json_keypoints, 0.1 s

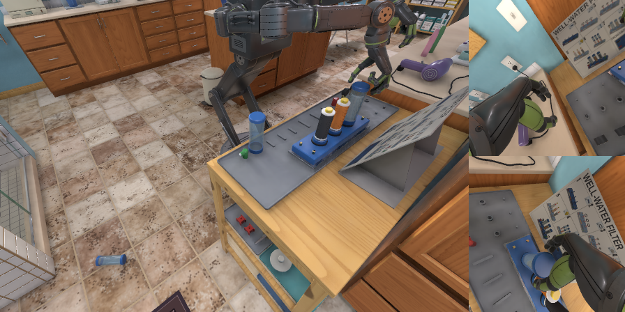R 559 -7 993, -27 -18 -95, 82 47 -32, 72, tips 15 3 125, 24 91 125, 6 90 125, -10 40 66, -22 39 59. L 496 321 1048, 4 0 -100, -100 0 -4, 41, tips 15 -19 124, 23 -74 126, 6 -75 126, -10 -40 66, -22 -39 60. Base. Camera 862 -816 1379, -57 42 -70, 62 78 -3
{"right": {"points": [591.4, 14.8, 1106.7, 521.4, -28.5, 1008.0, 597.0, 15.1, 978.2], "thumb": [15.2, 3.2, 124.5], "index": [24.1, 90.6, 125.4], "middle": [6.4, 90.3, 125.1], "ring": [-10.1, 40.3, 66.1], "little": [-21.5, 38.7, 59.5]}, "left": {"points": [490.4, 321.6, 1167.8, 465.2, 321.4, 1046.7, 525.8, 321.1, 1049.3], "thumb": [15.4, -19.1, 124.2], "index": [23.4, -74.4, 125.5], "middle": [6.3, -75.0, 125.8], "ring": [-9.8, -40.2, 65.7], "little": [-21.7, -39.3, 59.6]}, "base": [0.0, 0.0, 0.000]}

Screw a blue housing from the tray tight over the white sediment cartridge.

{"right": {"points": [590.5, 15.7, 1095.5, 522.0, -30.1, 996.8, 596.0, 16.0, 967.1], "thumb": [15.0, 2.9, 124.6], "index": [24.1, 90.7, 125.4], "middle": [6.3, 89.8, 125.1], "ring": [-10.2, 40.6, 65.8], "little": [-21.3, 38.7, 59.5]}, "left": {"points": [490.2, 321.8, 1167.9, 465.1, 321.6, 1046.7, 525.7, 321.3, 1049.3], "thumb": [15.3, -18.5, 124.3], "index": [23.6, -75.2, 125.6], "middle": [6.3, -75.3, 125.8], "ring": [-9.8, -40.2, 65.8], "little": [-21.3, -39.2, 58.9]}}
